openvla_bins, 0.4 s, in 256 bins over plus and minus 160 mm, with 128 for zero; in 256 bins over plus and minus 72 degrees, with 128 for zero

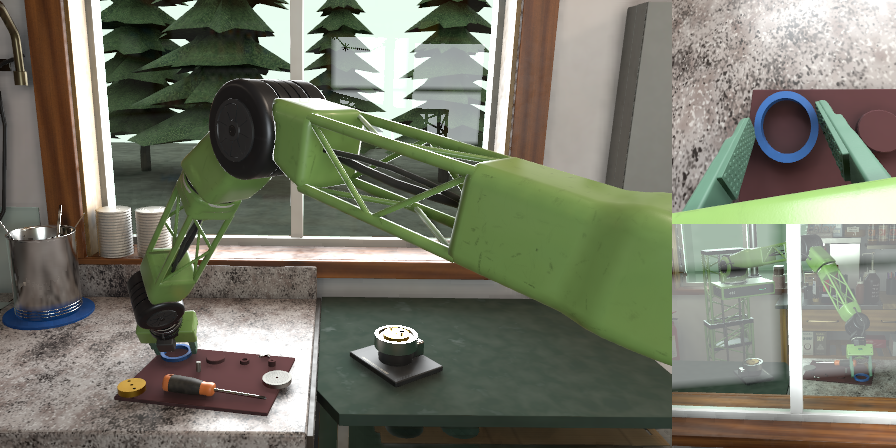R -346 271 1225, -8 57 82, 100 -1 10, 65. Base. Camera 581, 1 -97 -24

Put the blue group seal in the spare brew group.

166 106 122 128 132 129 159 128 128 128
